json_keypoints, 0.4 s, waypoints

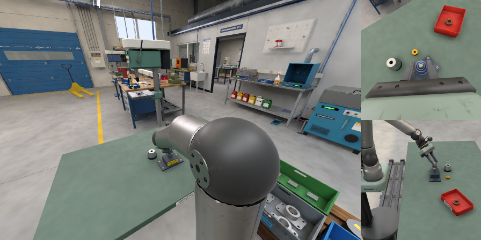R 519 -136 119, 55 -40 -73, -58 -81 0, 31. Camera 11 102 568, 76 -46 -45, -52 -85 0
{"arm": {"points": [453.3, -88.4, 206.6, 534.2, -115.6, 118.6, 504.7, -156.7, 118.6]}}

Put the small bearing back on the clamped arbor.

{"arm": {"points": [453.3, -88.6, 203.3, 525.4, -128.1, 115.3, 513.7, -144.4, 115.3]}}
